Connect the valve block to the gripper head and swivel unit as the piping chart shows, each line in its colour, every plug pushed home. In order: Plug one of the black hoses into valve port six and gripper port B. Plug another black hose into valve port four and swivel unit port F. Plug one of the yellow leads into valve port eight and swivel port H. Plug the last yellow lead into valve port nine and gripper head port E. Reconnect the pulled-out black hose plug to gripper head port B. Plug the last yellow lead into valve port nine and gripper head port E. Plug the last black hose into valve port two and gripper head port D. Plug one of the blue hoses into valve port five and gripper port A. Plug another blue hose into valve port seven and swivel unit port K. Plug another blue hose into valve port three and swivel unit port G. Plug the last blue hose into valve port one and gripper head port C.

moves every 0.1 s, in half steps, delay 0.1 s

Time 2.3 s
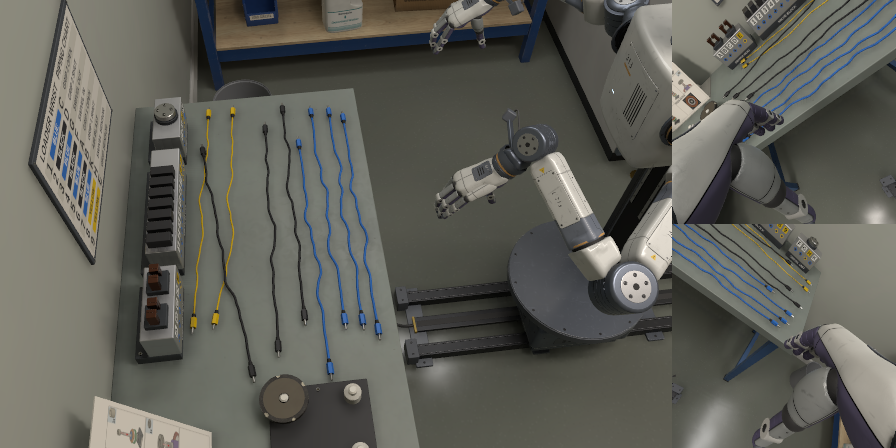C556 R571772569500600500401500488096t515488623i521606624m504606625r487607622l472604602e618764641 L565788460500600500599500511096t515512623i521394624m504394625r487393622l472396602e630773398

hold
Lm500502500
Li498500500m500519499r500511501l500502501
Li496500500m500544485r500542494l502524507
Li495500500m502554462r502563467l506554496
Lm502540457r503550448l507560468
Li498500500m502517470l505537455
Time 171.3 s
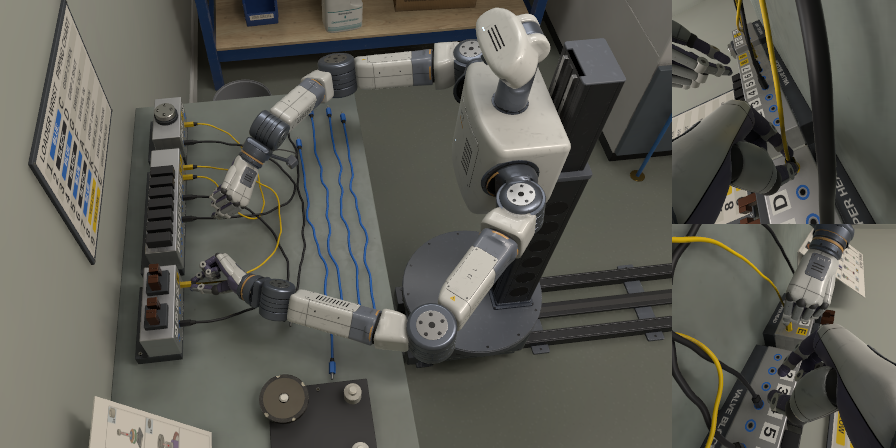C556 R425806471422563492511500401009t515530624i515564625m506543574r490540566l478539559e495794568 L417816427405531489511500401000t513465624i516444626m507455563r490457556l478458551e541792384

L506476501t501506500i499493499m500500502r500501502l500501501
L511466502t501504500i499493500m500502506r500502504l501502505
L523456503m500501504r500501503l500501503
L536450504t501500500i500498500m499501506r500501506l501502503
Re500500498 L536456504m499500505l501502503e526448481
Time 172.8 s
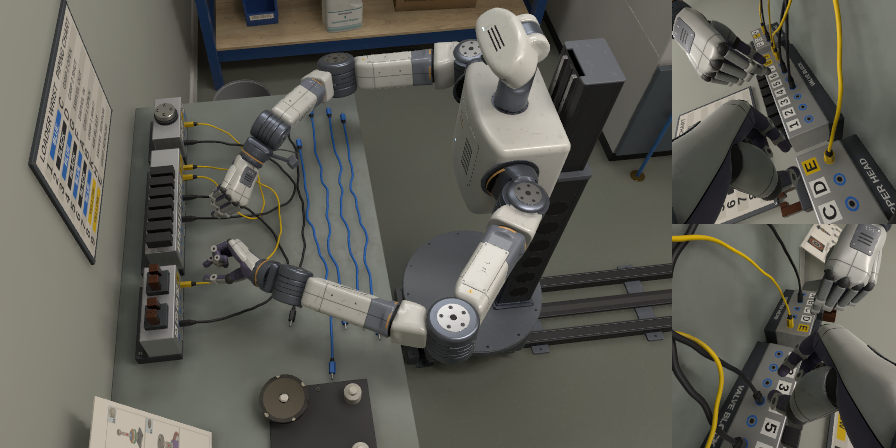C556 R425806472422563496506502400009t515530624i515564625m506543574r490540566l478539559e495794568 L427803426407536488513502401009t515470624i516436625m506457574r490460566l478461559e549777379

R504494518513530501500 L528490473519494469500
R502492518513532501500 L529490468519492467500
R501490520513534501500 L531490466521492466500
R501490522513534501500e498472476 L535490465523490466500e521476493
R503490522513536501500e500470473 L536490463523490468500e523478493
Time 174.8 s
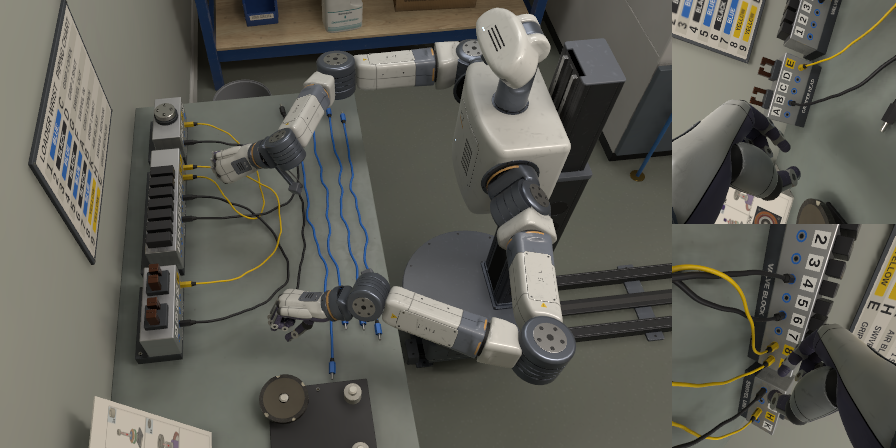C556 R428802502459555573419514443009t515530624i515564625m506543574r490540566l478539559e495783556 L469802390456583465585526454009t515470624i516436625m506457574r490460566l478461559e587773367

R503504520496508507500 L524504480482462500500e496496501
R503502520496508509500 L523502482481464498500
R503502520496506509500 L523504482479464499500
R503504520496506509500 L521504483479466497500
R503504520496506509500 L521504483478466495500
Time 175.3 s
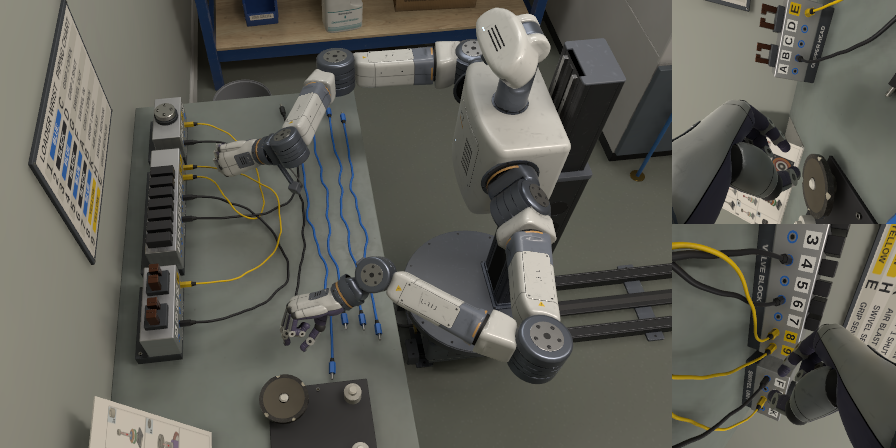C556 R429803507459555573415506448009t515530624i515564625m506543574r490540566l478539559e494785561 L476803384471574440596521480009t515470624i516436625m506457574r490460566l478461559e585772367

R502504518496506509500 L521506483478466493500
R502504518496504509500e501502520 L521508483479466491500
R502502518496504509500e501502520 L519506483479466489500
R504502518496504509500e501502520 L517506484479468489500
R502504516496504509500 L517508484481472490500
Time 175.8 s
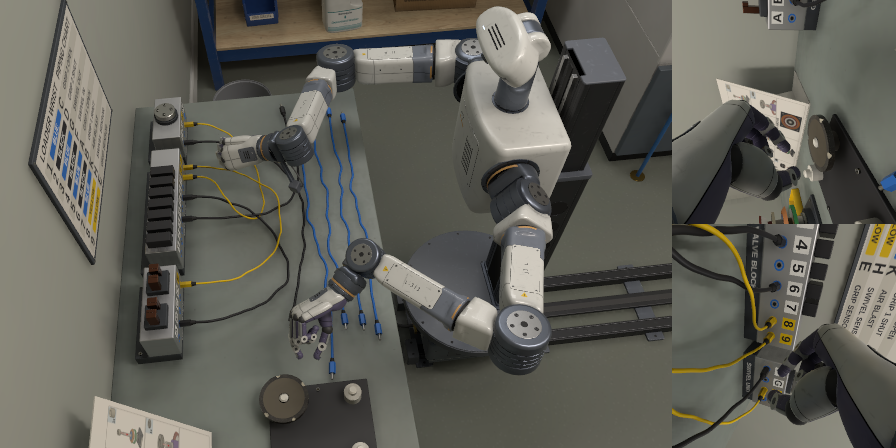C556 R430804512458554573412496452009t515530624i515564625m506543574r490540566l478539559e494787566 L482803379497562422599513506009t515470624i516436625m506457574r490460566l478461559e576767369

R501500512496502507500 L511504485486478491500e465496510
R502500508497502505500 L508502490490484494500
L505502497493492497500
hold
hold
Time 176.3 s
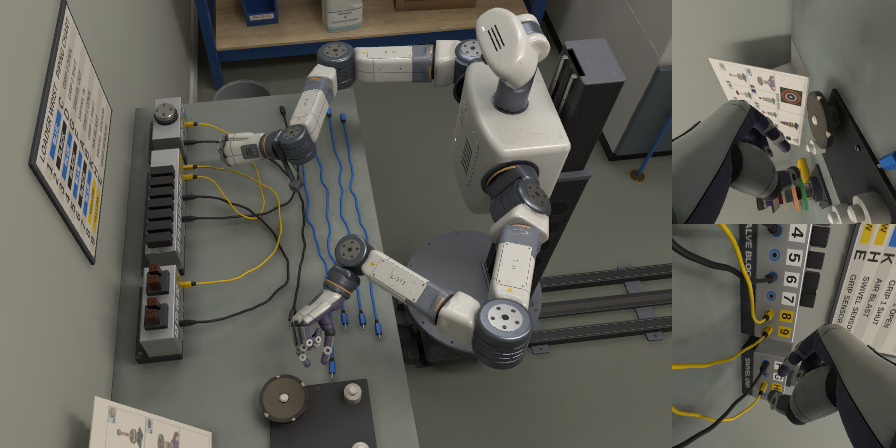C556 R430804514457554572412491454009t515530624i515564625m506543574r490540566l478539559e495788569 L485804376512554417598509520009t515470624i516436625m506457574r490460566l478461559e568766372

R500500500
B499500499
B495500490
B488500474
B479500455
B472499442
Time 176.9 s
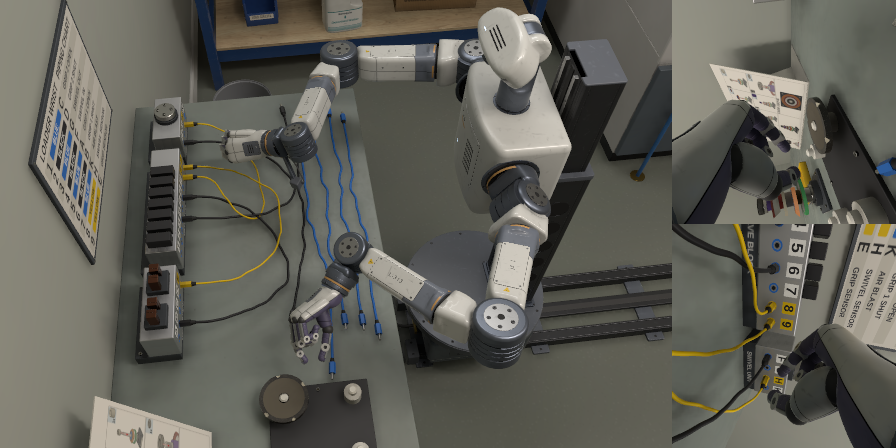C556 R432804519459554574410491457009t515530624i515564625m506543574r490540566l478539559e499788573 L482805380509554416598509517009t515470624i516436625m506457574r490460566l478461559e566766373

L503496503500500500500 B469498435
B470497436
B474496443
B480495455
B489497474
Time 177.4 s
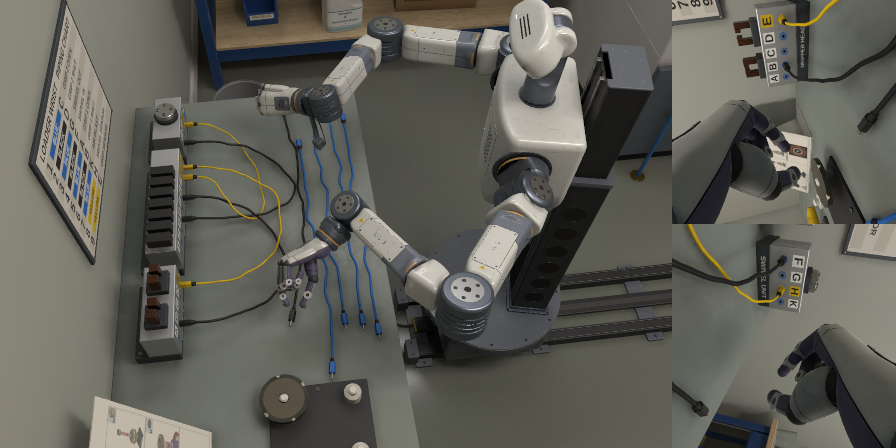C556 R453804559476554580403491477009t515530624i515564625m506543574r490540566l478539559e530788596 L472804411491554416599509495009t515470624i516436625m506457574r490460566l478461559e552765387

hold
hold
hold
hold
hold
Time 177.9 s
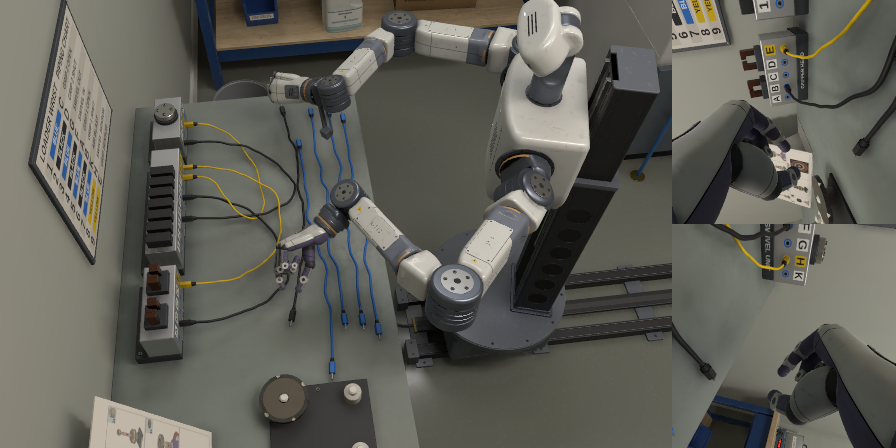C556 R458804566480554582402491481009t515530624i515564625m506543574r490540566l478539559e536788601 L470804418487554417599509491009t515470624i516436625m506457574r490460566l478461559e549765390

hold
hold
hold
hold
R500518502500498500500 L500518500500502500500t500499500
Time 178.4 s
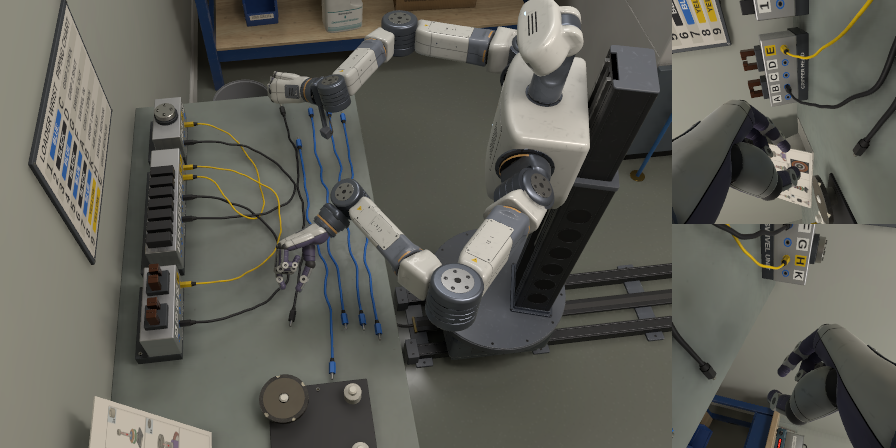C556 R458804566480554582402491481009t515530624i515564625m506543574r490540566l478539559e536788601 L471804418487554417599509491009t515470624i516436625m506457574r490460566l478461559e549765390

R500540502500496500500t500499500i500501500 L500540500t501500500i499500500
R500566502500494500500 L502566500500504500500
R499580502500492500500 L500578500500506500500t500501500
R501582504 L502582500500506500500e495534497
R500572502500496500500 L502574500500504500500
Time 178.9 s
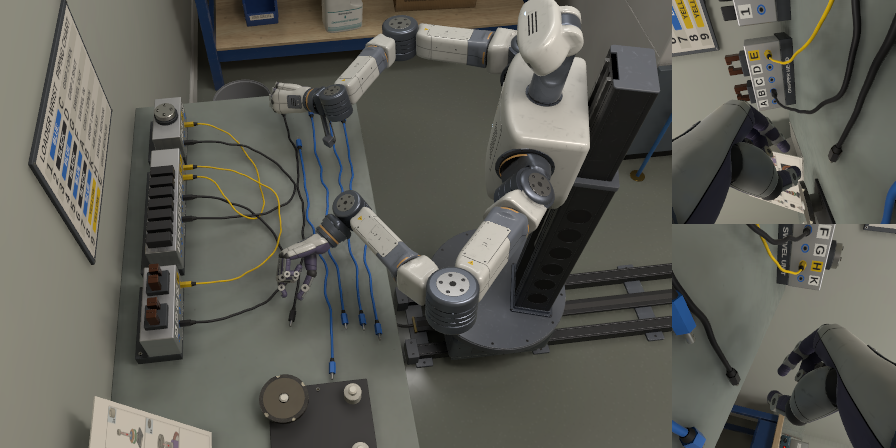C556 R458816567476554581403491477010t515529624i515564625m506544574r490540566l478539559e538794603 L471816419485554417599509488009t515470624i515436625m506457574r490460566l478461559e548769390

R500556500 L502556500
R500542500 L500540500
R500526500 L500526500
R500516500e500502500 L500518500
R500510500t501500501
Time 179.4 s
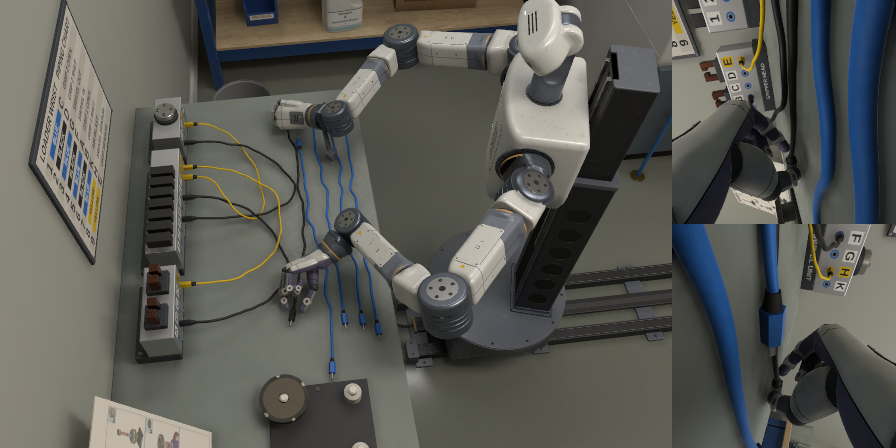C556 R458829567475554580403491476010t514529624i515565625m506544574r490540566l478539559e540801603 L471829419483554417599509486009t514471624i515436625m506457574r490460566l478461559e546775390

Rt503500501
Rt504499501 Lt504501501
Rt505499501 Lt505501501
Rt505504500i500496500 Lt505496501i501504500
Rt504504500 Lt504496500
Rt503505500i500496500 Lt503495500i500504500
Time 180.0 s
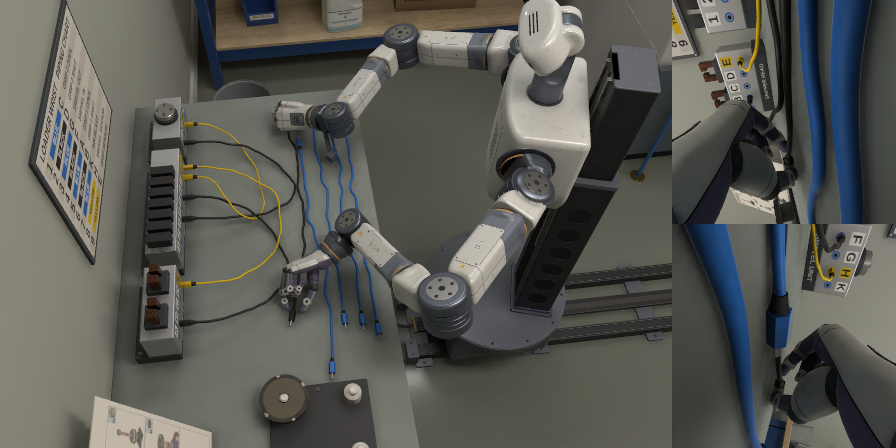C556 R458830567475554580403491476008t512531624i515564625m506544574r490540566l478539559e539801603 L471829419483554417599509486008t512470624i515436625m506457574r490460566l478461559e546775391

Rt503505500i500495500 L498506499t503494500i500504500
Rt503505500 Li500504500
Rt503505500i501494500 Lt504494500i501505500
Rt503505500i501493499 Lt503494500i501506500
Rt503502500i501496499 Lt503497500
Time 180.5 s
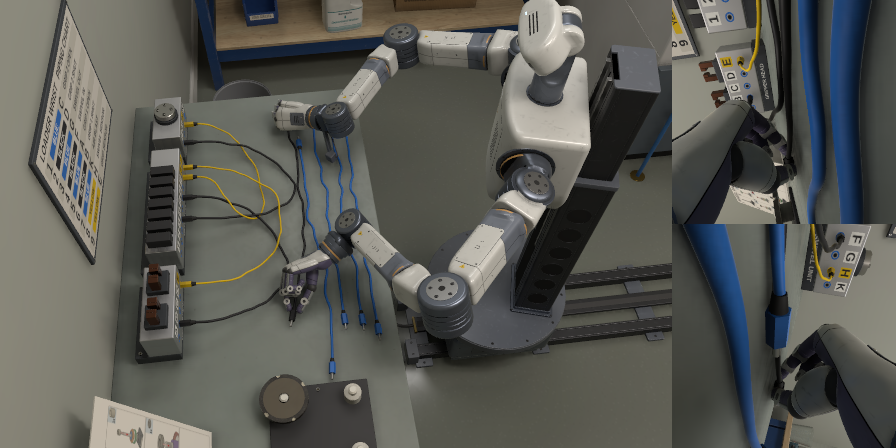C556 R458830567475554580403491476001t512535624i515560626m506544574r490540566l478539559e539801603 L471829419483554417599510486001t512464625i516440626m506456574r490460566l478461559e546775391

Rt503505498i501492497m500500499r500500499 Lt503495498i501506498r500500499
Rt503507498i502490497m500500497r500500497l501500498 Lt504491497i502510496m500500498r500500497l501500498
Rt503508498 Lt504487496i503513495m500500497
Rt503508498i502489497m500500497r500500497l501500497 Lt503489496i502513495m500500497r500500497l501499497
Rt503509497i502488496m500500497r500500497 Lt503489496i502514495m500500497r500500497
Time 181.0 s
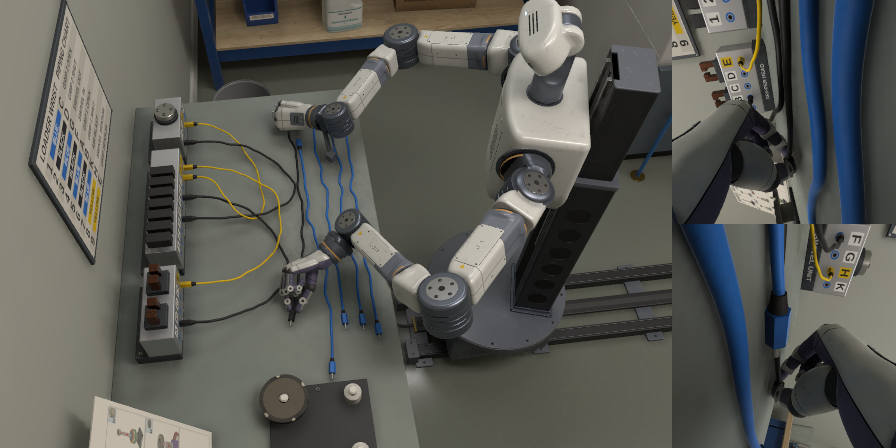C556 R458829567474554580403491476000t513537624i516558626m506544572r490540563l479539557e539801603 L471829419483554417599510486000t513462624i516442626m506456572r490460564l479461558e546775391

Rt502510497i502487496m500500497r500500497l500500498 Lm500500497r500500497l500500498
Rt503511496i503486495m500500497r500500497l500500498 Lt503488496m500500497r500500497l500500498
hold
R500504502m500500497r500501497l500501498 L500504498m500500497r500499497l500499498
R500502500 L500500500
R500496500t501510497m500500497l500501498 L500494500m500500497r500499498l500499498
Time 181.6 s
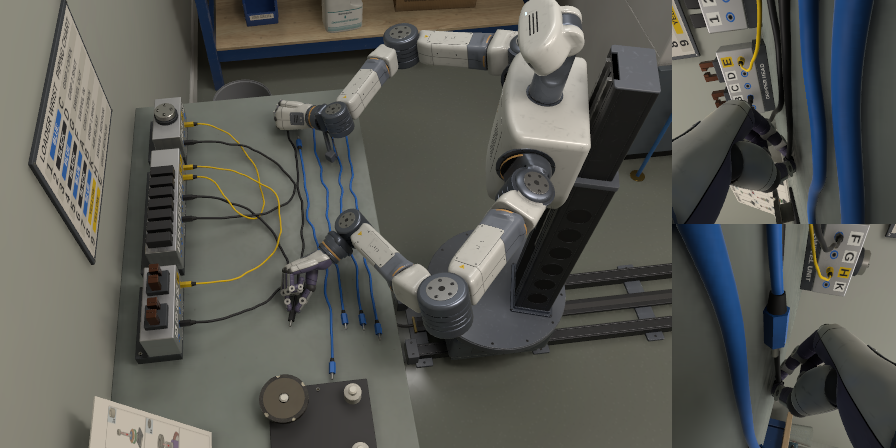C556 R458829567474554580404490476000t514539624i517558626m506544567r490540559l479540554e539801603 L471829419483554417599510486000t513461624i516442626m506456567r490459559l479460554e546775391

R500488500m500500497r499501499 L502486500
R504476501500498500500 L504474499t503492498i502509497m500499497r500499498l500499498
R508466500500496500500t502508498i500491497m500501498r500501499l500501499 L509466502500502500500t502495499i501506498m500499499r499499499l500500499
R516462500500494500500t502505499i499494498m500501500r500501500l500501500 L517462504500504500500m500500501r499499501l501501501
R525460500500490500500m500500502r500501501l501500501 L530460507500506500500m500501502r500500502
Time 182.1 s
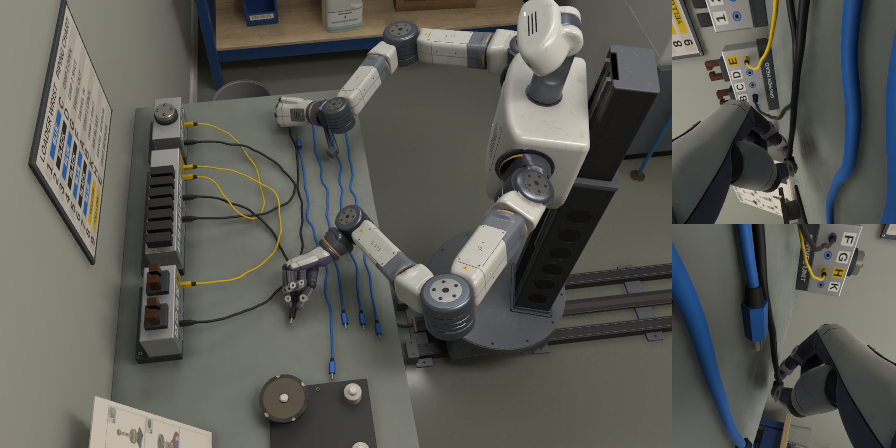C556 R459825567474554580404491474000t513537624i517556626m506544563r490541557l478541552e540799604 L472825419483554418599509486000t514462624i516443626m506455563r490458556l478458551e548774389

R539460499500482500500m500499503r500500502l501499502 L548460511500510500500m500501502l501501502
R553464498500476500500e525480552 L563462516500514498500
R559468498500474498500 L570468518500514498500t501493498i501507498m500500501r500500501
R557472499500474498500t501508498i501492498m500500501 L568472517500514500500t501492498i501508498
R543480498500480500500t501509497i501491497m500501500 L551480515500510500500t501491497i501509497m500499499r500500499l500499499
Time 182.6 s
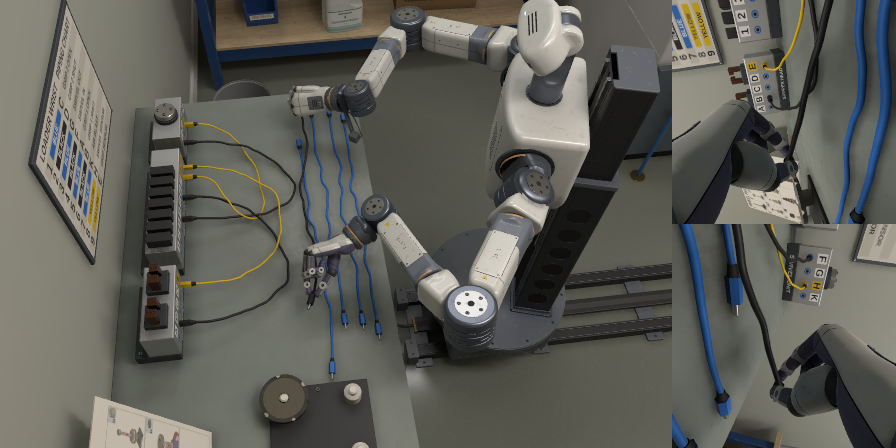C556 R469816566461554574409491459000t514536625i516557626m507544566r490542558l479541553e545794615 L484815422475554420597509476000t514463625i516442626m506456566r490458559l479460553e559775383

R529488499500488500500t501510497i502490497m500501499r500501499l500501499 L533486509500506500500t502490497i502511497m500499498r500499498
R512494499t501506498i501493498 L515496505t501491497i502510497l500499498
R504498501500498498500 L506500501500502500500t501494498i501507498l500500499
Rm500499501r500499501l500499501 Lm500501501r500500501l500500501
R500500500500500500500 Lt501493498m500501502r500501501
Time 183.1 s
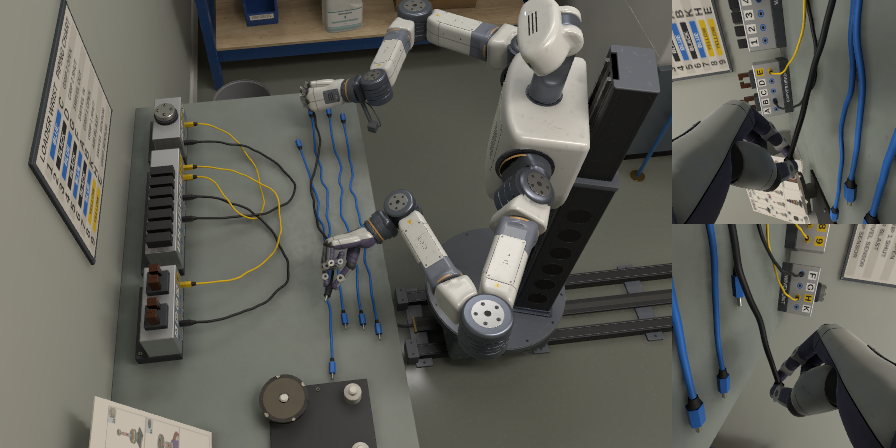C556 R475812566453554570414491449000t514537625i516557626m507545565r490543558l478542552e549793621 L492812424470554421595509470000t515462625i516443626m507455564r490457557l478459552e564777380

Lr500501501l501501502
B505501507
B514504523
B526508541
B535510554
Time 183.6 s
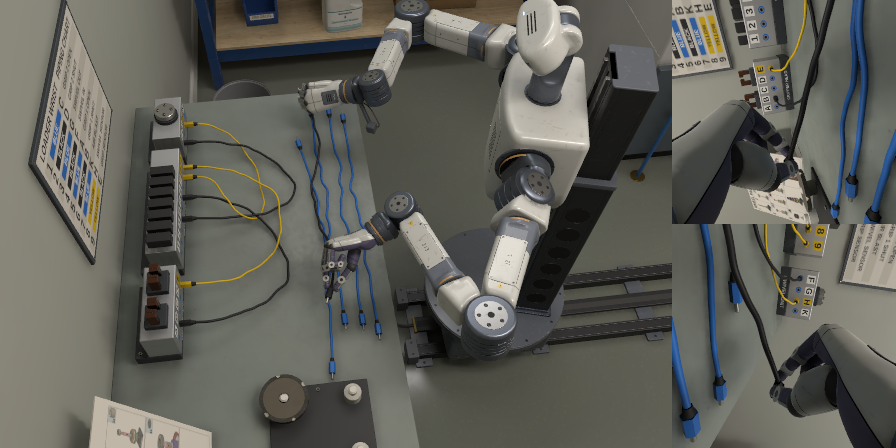C556 R472812563451554569416491447000t514536625i516557626m507544566r490541559l478540553e544793619 L493811421472554420596509472000t515463625i516443626m507456566r490458559l479460554e566777379

B538509557
B534506551
B524503537
B511502517
hold
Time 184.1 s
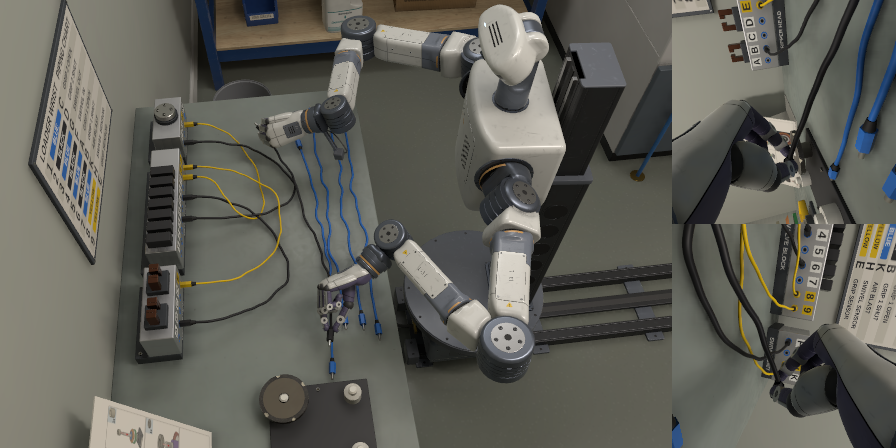C556 R448813533440554559426492433000t514536625i516557626m507544566r490541559l478540553e509793602 L492812398487554417599509490000t515463625i516443626m507456566r490458559l479460554e573777369

hold
hold
R498502500
L498502499
hold
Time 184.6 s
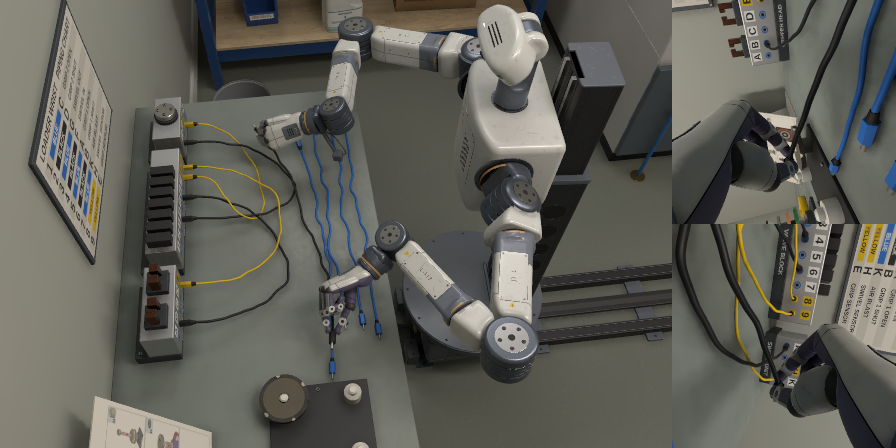C556 R448812532440554559426491433000t514536625i516556626m507544566r490541559l478540553e508793601 L493812397487554417599509490000t515463625i516443626m507456566r490458559l479460554e573777369

hold
hold
hold
R501498496500496500500 L501498498500504498500
R502496491500492498500 L501496496499510494500
R505492485501486498500 L503492493499520488500
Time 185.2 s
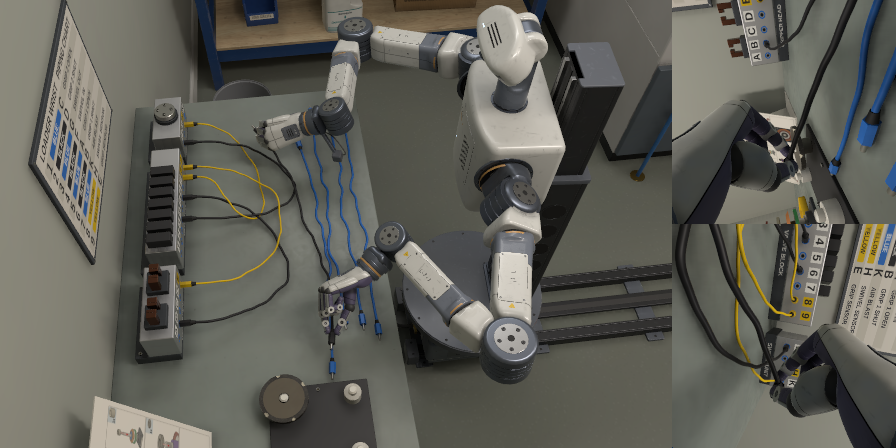C556 R447812532439554558427491432000t514536625i516556626m507544566r490541559l478540553e508793601 L493812397486554417599509489000t515463625i516443626m507456566r490458559l479460554e574777369

R505490478501482498500t499506498m500500501 L503490493498528484500
R503488469501478498500 L501488496498532482500m500500501r500500501
R499488463501476496500 L491488498496534482500t501491497i502509497m500499500r499500500
R489488453501474496500 L467488502496536482500t501490497i502510497m500499499r499499499l500499499
R477486446499474496500t501506499 L441488504496536482500t501489496i502511496m500499498r500499498l500499498
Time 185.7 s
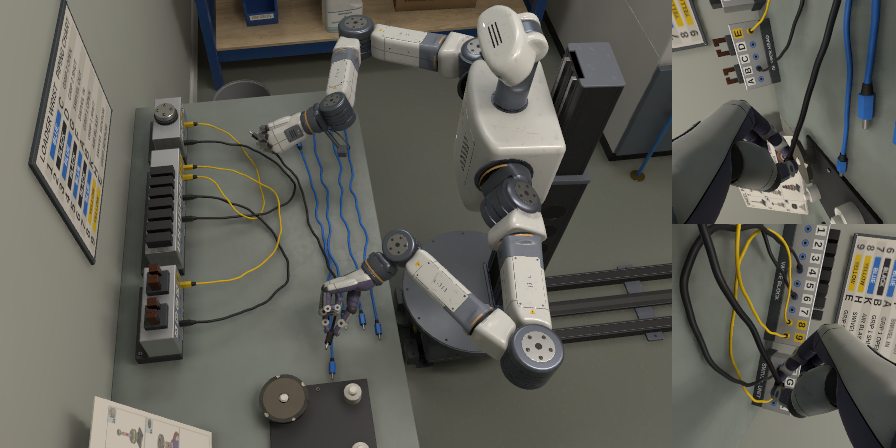C556 R448810525432555548439494421000t513536624i516556626m507544567r490541559l478540553e508792602 L492809396475555420594495466000t515463625i516443626m507456567r490458559l479460554e585782368

R464486437499474496500 L415488508496536484500t501488496i501512496m500500497r500499498
R457488430501474496500t502507498i501492497e483484463 L402488511497538488500t502487496i502513495r500499498l500499498
R455490422501472496500t503509498i502491497m500501499e481482453 L397490516498538490500
R457492416501472496500t503510497i502490497m500501498r499501499l500501499e481486447 L396492523499540494500t502487496
R458496411501472496500t503512496i502489496m500500497r499501498l500501498e482492441 L400498528501540496500
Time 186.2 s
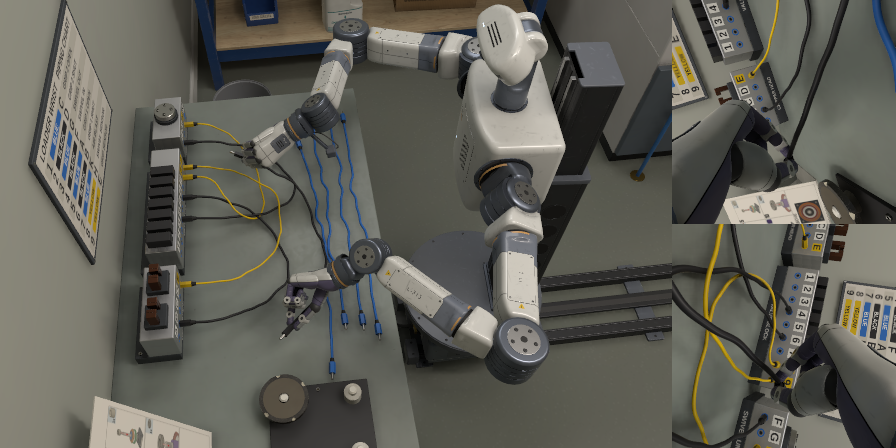C556 R439807507425558532459497409000t513536625i516555626m507544567r490541559l478540553e504788593 L471806398457556429577481438000t515462625i517443626m507455563r490457556l478458551e575776369

R461498406500472498500t503513496i502488496m500500497e482490434 L405500531503540497500
R465502405500474498500t503514496i502487495r500501498 L409500534506540499500
R468498401501474496500 L415498539506540501500e440472524
R474498399501472496500 L421500541508540500500e440476526
R476500401501472496500 L428500542511540502500e444488526
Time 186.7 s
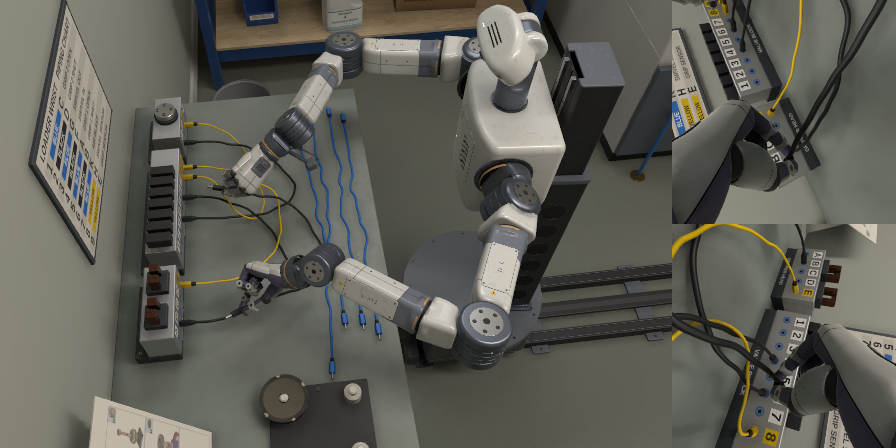C556 R429806483422560515481499402000t513537625i517555626m507545563r490543556l478541551e500785575 L445806408437559450550482415000t515462625i517443626m507455563r490457556l478458551e559769374

R480502406500474498500 L436504542515536501500e448508523
R481506412500478498500 L443506538515532503500
R480516433500484498500 L453516528515526503500t501489496i501511496
R477524456500488498500e506492447 L461522516515518505500t501490497i501510497
R480524478e505494470 L473524506513508503500t501491497i500509497
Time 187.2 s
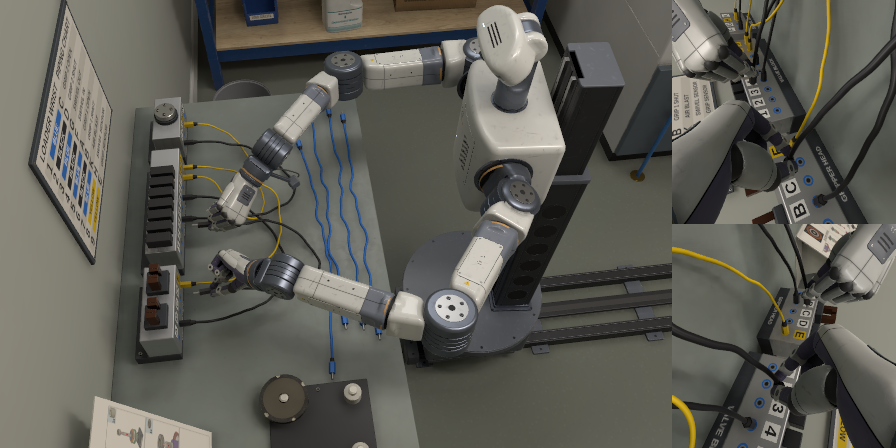C556 R423807459422563499501500400000t513537625i517556626m507545563r490543556l478541551e500784554 L429807418425563478523493403000t515462625i517443626m507455563r490457556l478458551e545771380

R486516491e502496481 L484518502509502502500t501493498i500506498m500500501r500501501l501501501
R494510499t503512496i501488496e500504492 L494510499m500500502r500501502l501501502
Rt502508497i500492497 L498502500i501507498m500500503r500501502
Rt502507498i500493498m500500501r500500501l501500501
R500500500m500500502r500499502
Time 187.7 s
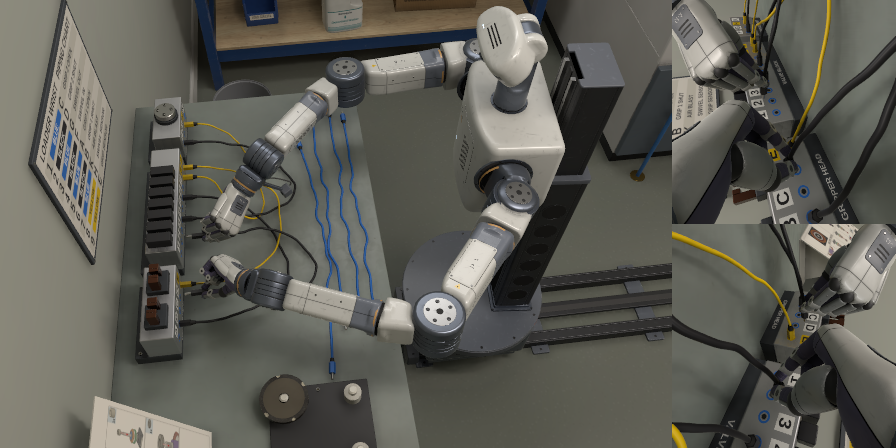C556 R420811456422563497504500400000t513537625i517556626m507545563r490543556l478541551e500783549 L425811419424563485519500402000t514462625i516443626m507455565r490458558l479459553e542776381

Rm500500503r500499502l501499502
Rr500499502
R500504498 L498504500502502500500
R497510497501502496500 L496510501501504498500
R493518496501502494500 L492518502501504494500
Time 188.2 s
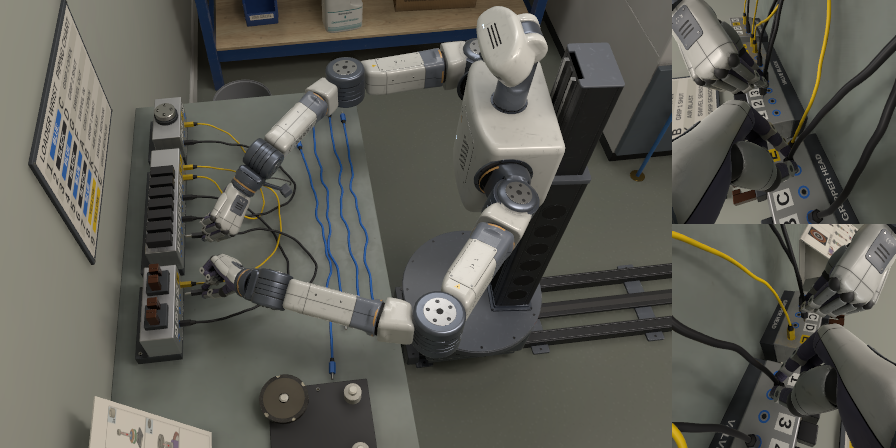C556 R420812456422563497504500400000t513536625i516556626m507545566r490542559l479541553e500783549 L424811420424563485519500402000t514463625i516443626m507455566r490458558l479459553e542776381

R490522492500504492500 L490520502501504494500
R488518495501504494500 L490520502501504494500
R491510496 L490510500
R492504502 L491502496
R493500504 L493500496
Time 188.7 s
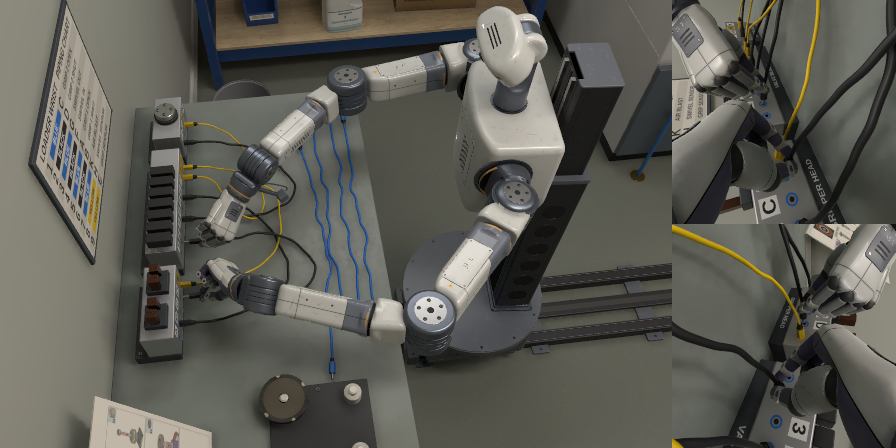C556 R418816455426567499502500400000t513536625i516556626m507545566r490541559l479540554e502785544 L422816420426566488516500401000t514463625i516443626m507455566r490458558l479459553e538778383

R493498504 L493500496e497498503
R493500504 L495500495e495494503
R495500503501498506500 L497500495499502506500
R497504503500496516500 L500502498497502515500
R498502500498494525500 L498502500498502525500
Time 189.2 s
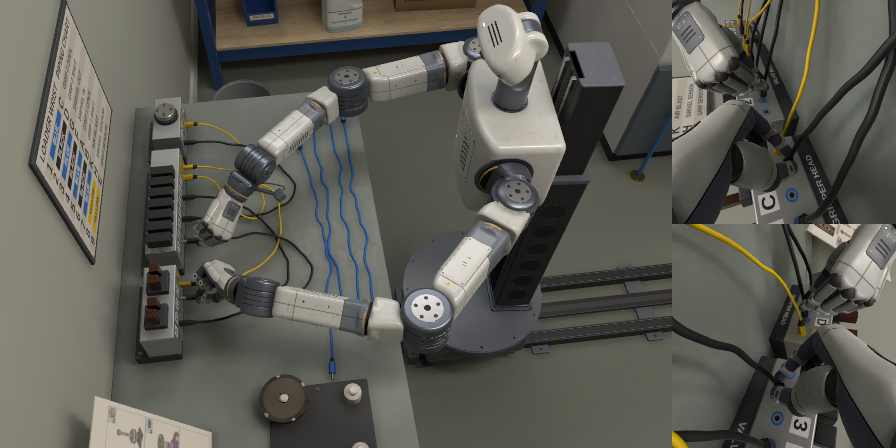C556 R416816456425566499502500400000t513536625i516556626m507545566r490541559l479540554e502785543 L421816419425565488515500401000t514463625i516443626m507455566r490458558l479459553e537778384

R500506502497494531500t502509498m500499501 L501506504497502531500
R500508502498492533500t502510497i502491497 L500508502496502534500
R500510502498492533500t502511497i502490497m500500499r500501499l500501499 L500508502496504534500
R500508500497492531500t502512496i502489496m500501498r500501498 L500506500495504530500
R498506500496494528500t502513496i502487496m500500497l500501498 L500506498496502526500t501492498i501508498r500500501
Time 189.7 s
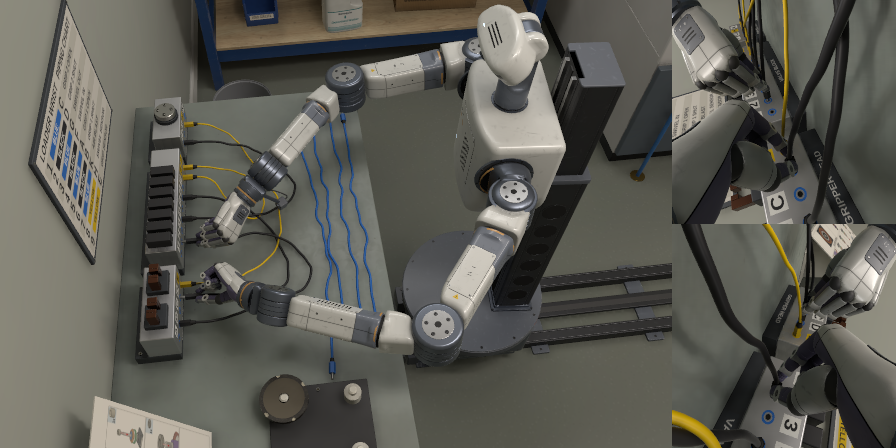C556 R416816456410544493508500400000t514537625i517556626m507544567r490542559l479541553e500790552 L421816419411543489513500401000t514463625i516443626m507455566r490458558l479459553e543786380

R498504500498494519500t502515495i502486495m500501498r500501498 L500502500498500519500i501507498
L498502500t501491497i501508497
R496500501501500504500m500501499 Lt501492498i501507498m500500499r500500499
Lt501491497i501508497
Lt501490497i501509497l500500499
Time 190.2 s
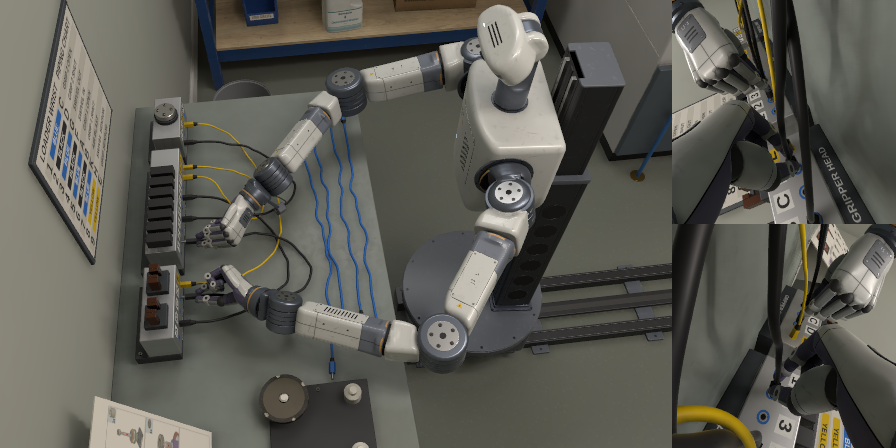C556 R416817456406531489512500401000t515537625i518555626m507545563r490543556l478542551e501797554 L421816419406531488512500401000t515463625i516443626m507455566r490458559l479459553e546793379

Lt501489496i502511496m500500498r500499498
R498498500 Lt501487496i502512496l500499499
Li502513495m500500498l500499499
R494496499 L496502499
R492498500 L493502497
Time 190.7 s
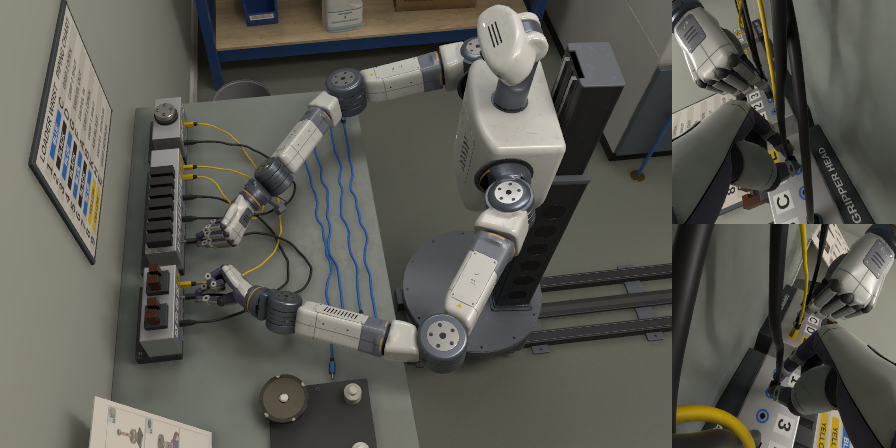C556 R416816456405531489512500401000t515537625i518555626m507545563r490543556l478542551e501797554 L420816419406531488512500401000t514463625i516444626m507455563r490457557l478458552e546793379

R490500500 L489502498r499499499
R486502501 L487502499
R482502502 L485502499
R480502503 L483502498500500500500
R482502502 L483504498
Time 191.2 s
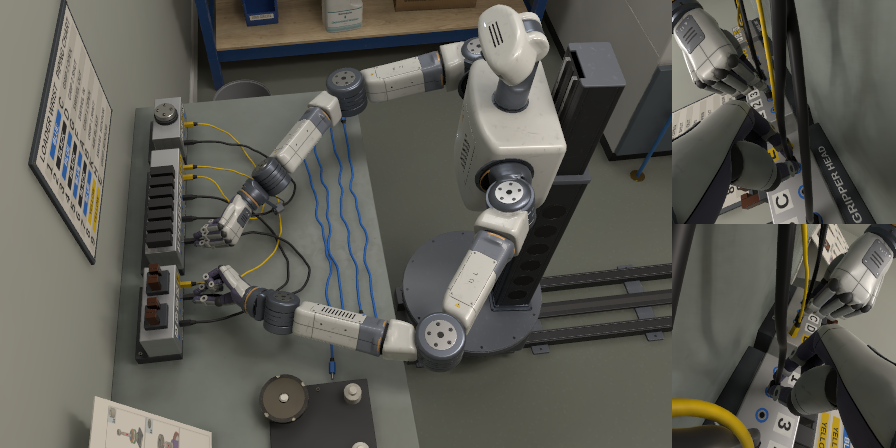C556 R415816455406531489512500401000t514537625i518555626m507545563r490543556l478542551e501796553 L419816419406531489512500401000t515463625i516444625m507455563r489457556l478458551e545793380

R479504505 L481504496
R475506506 L477506497e486502510
R472508505 L475506498e484500510
R470508505 L474506496e486502510
L474508496e488504509
